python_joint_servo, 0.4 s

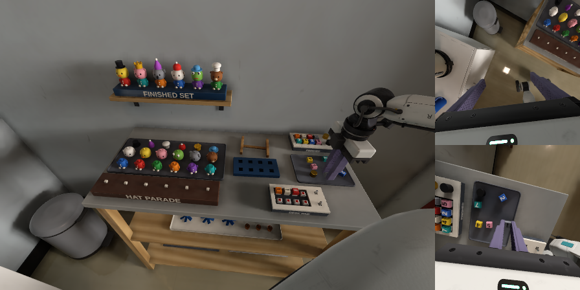R joints 75 100 -89 104 -91 75 -57, 309 -548 40, 0 0 -100, -88 48 -1, 17. L joints 128 42 -114 76 -64 100 -150, 508 302 312, 0 0 -100, 0 -100 0, 128. Torso joints 322. Base. Head -29 42. Camera 143 -40 517, 65 -36 -67, -48 -88 0
right.servo_j([1.302, 1.747, -1.559, 1.822, -1.592, 1.310, -0.988])
right.gripper.move(0.017)
left.servo_j([2.239, 0.734, -1.987, 1.328, -1.118, 1.743, -2.611])
left.gripper.move(0.128)
torso.move(0.322)
base.move(0.000, 0.000, 0.000)
head.move(-0.500, 0.736)

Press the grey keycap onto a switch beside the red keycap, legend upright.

right.servo_j([1.299, 1.746, -1.482, 2.058, -1.616, 1.391, -0.697])
right.gripper.move(0.000)
